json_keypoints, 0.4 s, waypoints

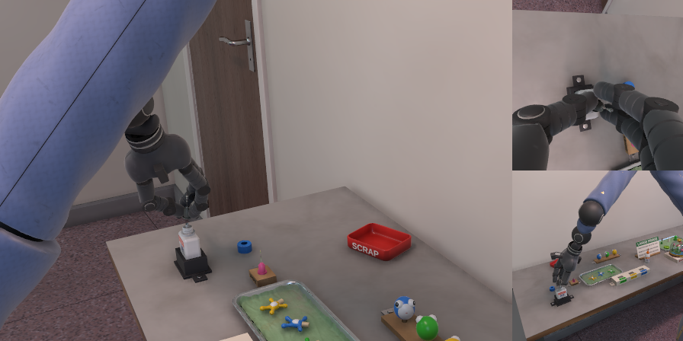R 701 4 125, 46 13 -88, 68 -69 26, 0, tips 0 -11 176, 15 4 175, -15 14 179. Camera -149 -841 638, 73 58 -36, 59 -80 -9
{"arm": {"points": [645.1, -11.1, 230.4, 694.0, 10.9, 122.6, 707.6, -2.8, 127.8], "thumb": [0.0, -11.1, 175.9], "index": [15.2, 4.4, 175.4], "middle": [-15.2, 13.8, 178.9]}}

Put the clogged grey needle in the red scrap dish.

{"arm": {"points": [665.0, -33.1, 267.3, 713.9, -12.7, 159.2, 726.8, -27.2, 164.2], "thumb": [0.0, -3.2, 172.7], "index": [15.2, 4.3, 175.1], "middle": [-15.2, 2.6, 174.8]}}
